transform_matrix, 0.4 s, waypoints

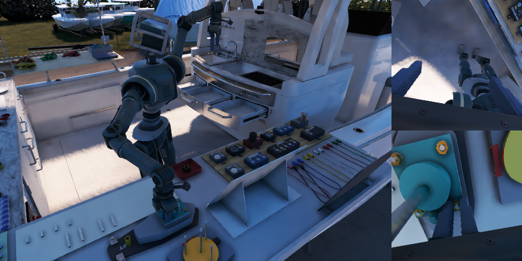R 375 -658 89, 0 0 -100, 79 -62 0, 12. L 312 276 536, 0 0 -100, 0 -100 0, 110. Base. Camera 689 -1257 865, -27 82 -51, 95 31 0
right matrix: 0.616 0.788 -0.005 0.375 0.788 -0.616 0.002 -0.658 -0.002 -0.005 -1.000 0.089; gripper: 0.012
left matrix: 1.000 0.000 0.000 0.312 0.000 -1.000 -0.001 0.276 0.000 0.001 -1.000 0.536; gripper: 0.110
base: 0.000 0.000 0.000

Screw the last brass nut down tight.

right matrix: 0.235 0.972 0.002 0.376 0.972 -0.235 -0.001 -0.658 0.000 0.002 -1.000 0.089; gripper: 0.028
left matrix: 1.000 0.000 0.000 0.312 0.000 -1.000 0.000 0.276 0.000 0.000 -1.000 0.536
